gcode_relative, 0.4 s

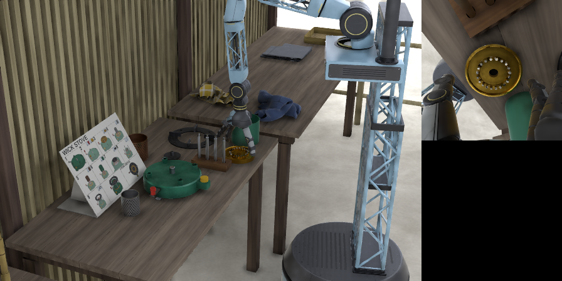R 534 4 64, -1 0 -100, 70 -71 -1, 152, tips 0 -93 175, 30 124 157, 0 91 178, -30 124 157. Base. Camera 247 2767 1420, 14 -89 -43, -99 -15 0

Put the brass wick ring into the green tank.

G91 G1 X0.6 Y-0.4 Z-4.4 A0.1 B-0.1 C0.2 S152.3
